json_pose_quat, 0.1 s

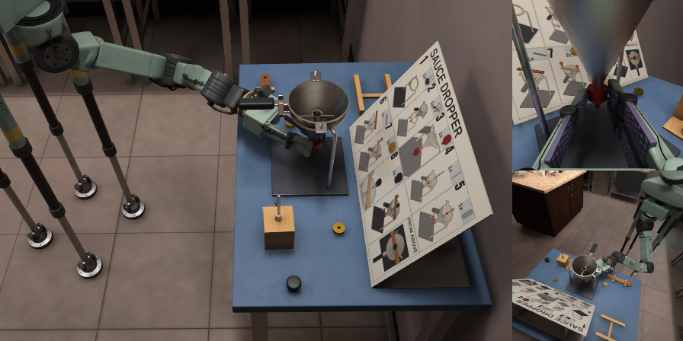R 902 46 963, 99 -12 -11, -12 -99 1, 27. Base. Camera 1182 -679 1859, -30 53 -79, 88 47 -3
{"arm": {"position": [0.902, 0.046, 0.963], "rotation": [0.044, 0.746, -0.040, 0.664], "gripper": 0.027}, "base": [0.000, 0.000, 0.000]}

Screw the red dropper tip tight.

{"arm": {"position": [0.901, 0.042, 0.962], "rotation": [-0.034, 0.745, 0.048, 0.664], "gripper": 0.020}}
